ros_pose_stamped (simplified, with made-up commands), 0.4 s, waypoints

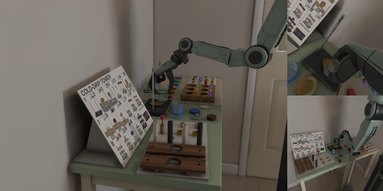R 468 -427 101, -1 -2 -100, 91 -42 0, 50, tips 19 20 149, 31 89 150, 8 90 150, -14 52 67. Base. Camera 1053 879 529, -33 -89 -30, -94 35 -1
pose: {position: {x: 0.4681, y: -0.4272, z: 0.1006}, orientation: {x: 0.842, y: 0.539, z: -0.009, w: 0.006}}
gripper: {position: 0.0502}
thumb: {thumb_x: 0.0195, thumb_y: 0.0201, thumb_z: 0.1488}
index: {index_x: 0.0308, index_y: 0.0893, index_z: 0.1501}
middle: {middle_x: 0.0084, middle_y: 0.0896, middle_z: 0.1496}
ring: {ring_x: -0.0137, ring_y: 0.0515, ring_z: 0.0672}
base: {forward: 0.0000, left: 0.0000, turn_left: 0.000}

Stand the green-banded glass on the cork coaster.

pose: {position: {x: 0.4957, y: -0.4333, z: 0.0966}, orientation: {x: 0.842, y: 0.539, z: 0.001, w: -0.001}}
gripper: {position: 0.0356}
thumb: {thumb_x: 0.0204, thumb_y: 0.0360, thumb_z: 0.1466}
index: {index_x: 0.0298, index_y: 0.0809, index_z: 0.1489}
middle: {middle_x: 0.0083, middle_y: 0.0821, middle_z: 0.1478}
ring: {ring_x: -0.0137, ring_y: 0.0515, ring_z: 0.0671}
base: {forward: 0.0005, left: 0.0000, turn_left: 0.000}
